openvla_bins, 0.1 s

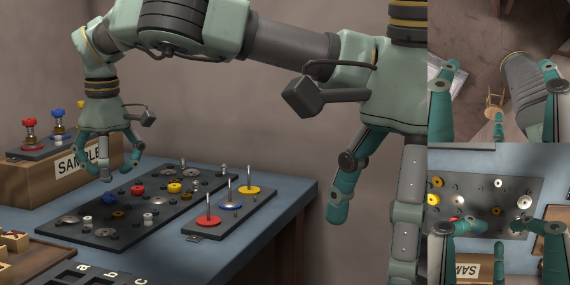R -187 61 1168, 3 96 28, -83 18 -53, 41, tips 0 -28 132, 25 14 132, -25 15 132. L 152 74 486, 2 96 28, -59 -21 78, 142, tips 0 82 147, 71 -41 147, -71 -41 147. Base. Camera 468, -2 -96 -28

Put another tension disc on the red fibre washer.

114 134 127 128 125 128 75 128 128 128 128 128 128 128 128 128 128 128 128 128 128 128 255 128 128 128 128 128 128 128 128 128 128 128 128
